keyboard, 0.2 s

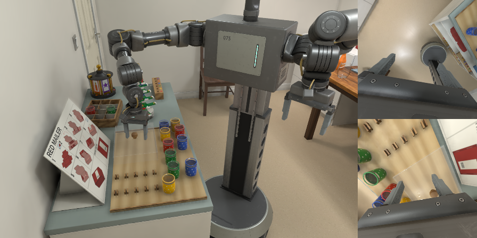R -198 669 958, -1 100 -7, -99 0 16, 73. L 383 442 694, 0 100 0, -69 0 73, 110. Base. Camera 801, -1 52 85, 100 1 0

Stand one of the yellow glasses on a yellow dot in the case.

R> d28 s40 i1 q1
